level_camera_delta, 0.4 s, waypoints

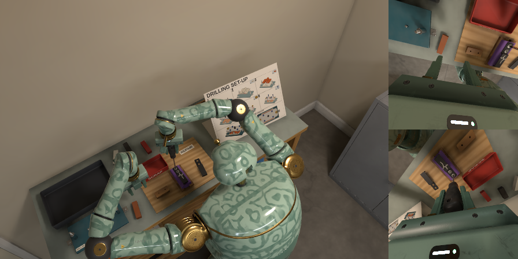R -166 1072 705, -1 100 -1, -100 -1 -8, 33. L -304 1106 548, -1 100 0, 84 1 55, 50. Base. Camera 1269, -5 79 61, 100 6 0

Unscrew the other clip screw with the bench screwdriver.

R501501501501394501467 L500500500
